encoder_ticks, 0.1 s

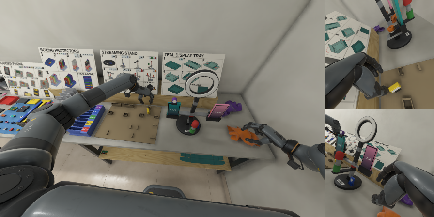R joints -32 51 24 112 117 -47 -48, 433 -402 186, 32 49 -81, 82 28 49, 37, tips 17 20 123, 26 73 124, 6 73 125, -13 40 66. L joints 51 50 -53 78 95 -56 -44, 645 177 146, 0 0 -100, -36 93 0, 36, tips 16 -20 124, 26 -73 125, 6 -73 125, -13 -40 67. Torso joints 757. Head 6 50. Camera 127 8 708, 64 7 -77, 10 -99 0
1686,2625,2320,3319,3378,1508,1499,37,17,20,123,26,73,124,6,73,125,-13,40,66,2624,2616,1445,2940,3126,1410,1546,36,16,-20,124,26,-73,125,6,-73,125,-13,-40,67,757,2115,2617

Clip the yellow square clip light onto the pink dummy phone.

1686,2624,2320,3319,3378,1508,1499,37,16,19,123,26,73,124,6,74,125,-13,40,66,2614,2583,1419,2887,3129,1444,1505,36,16,-20,124,26,-74,125,6,-73,125,-13,-40,67,757,2114,2617
